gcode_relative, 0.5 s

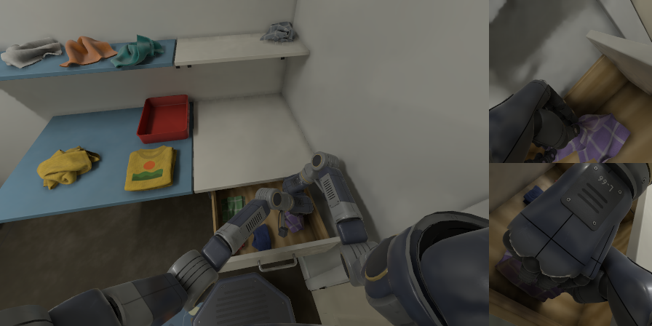R 442 -292 689, 9 -24 -97, 0 97 -24, 0, tips 19 44 124, 20 59 124, 8 52 126, -13 50 121, -27 52 109. L 365 -295 691, 15 -20 -97, 12 97 -19, 0, tips 13 -33 124, 17 -47 124, 4 -46 126, -12 -47 122, -27 -49 109. Base. Head -10 52. Camera 106 -23 1410, 61 -10 -79, -17 -98 -1

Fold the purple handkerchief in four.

T1 G91 G1 X-0.1 Y11.9 Z-16.4
T2 G91 G1 X0.1 Y11.0 Z-17.0 A-0.4 B0.1 C0.0 S0.0
